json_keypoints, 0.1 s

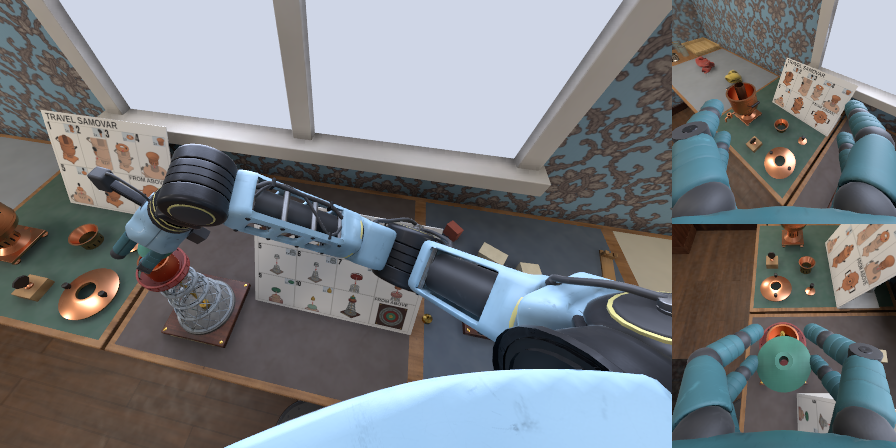R 438 193 362, 37 63 -69, 86 -50 1, 37, tips 19 -27 131, 19 27 131, -19 33 132, -19 -34 132. L 470 501 509, 91 16 -38, 17 -98 0, 112, tips 19 66 131, 19 -66 131, -19 -66 131, -19 66 131. Base. Head -18 54. Camera 122 -20 722, 56 -18 -81, -31 -95 0
{"right": {"points": [393.4, 117.8, 444.6, 413.2, 207.3, 362.1, 462.7, 178.4, 362.5], "thumb": [18.7, -27.0, 131.0], "index": [18.6, 26.5, 130.9], "middle": [-18.6, 33.3, 131.8], "ring": [-18.6, -33.8, 131.9]}, "left": {"points": [360.6, 481.5, 553.8, 481.6, 435.9, 508.8, 458.8, 565.6, 508.5], "thumb": [18.6, 66.1, 131.1], "index": [18.6, -66.0, 131.1], "middle": [-18.6, -66.0, 131.1], "ring": [-18.6, 66.1, 131.0]}, "base": [0.0, 0.0, 0.000], "head": [-0.315, 0.943]}

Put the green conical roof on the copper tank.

{"right": {"points": [408.0, 145.7, 443.2, 427.6, 234.5, 359.8, 477.0, 205.6, 360.4], "thumb": [18.7, -26.7, 131.3], "index": [18.6, 26.8, 131.0], "middle": [-18.6, -10.1, 114.3], "ring": [-18.6, 10.2, 113.9]}, "left": {"points": [360.8, 481.9, 553.6, 481.7, 436.2, 508.6, 458.9, 565.9, 508.4], "index": [18.6, -66.2, 131.0], "middle": [-18.6, -66.2, 131.0], "ring": [-18.6, 66.2, 131.0]}, "base": [0.1, -0.2, 0.000], "head": [-0.315, 0.941]}
